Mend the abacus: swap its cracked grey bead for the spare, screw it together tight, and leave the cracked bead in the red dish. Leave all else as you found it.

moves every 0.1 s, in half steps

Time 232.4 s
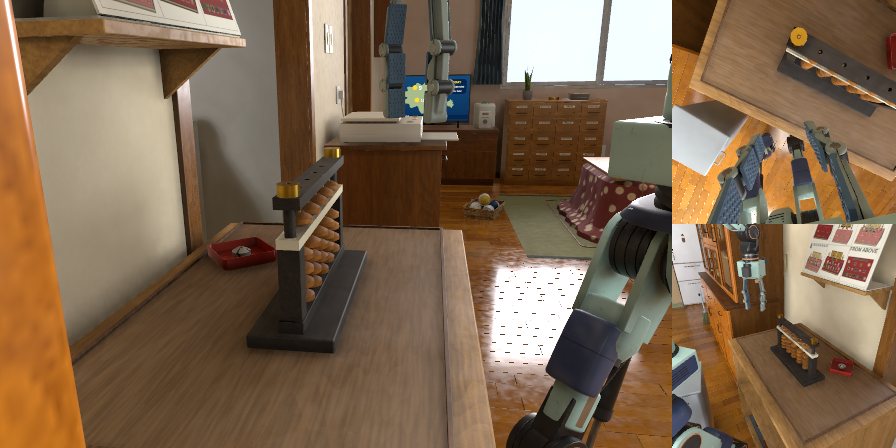C515 R524512412498600500448499585060e601400423

hold
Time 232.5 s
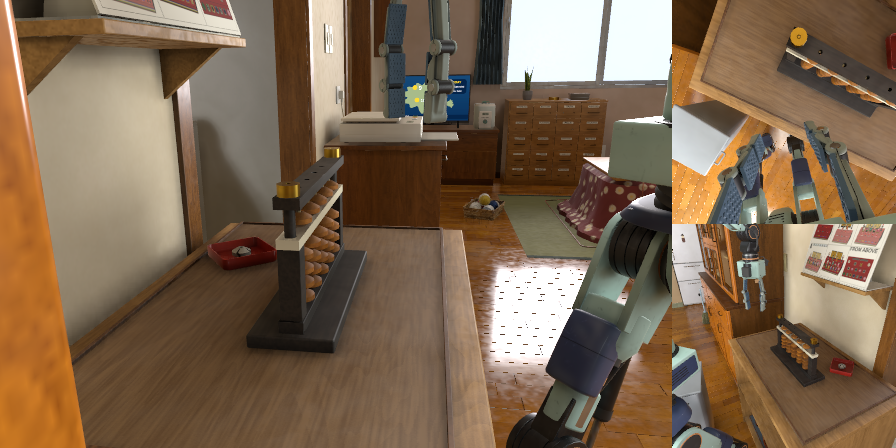C515 R524512412498600500448499585060e601400423

done
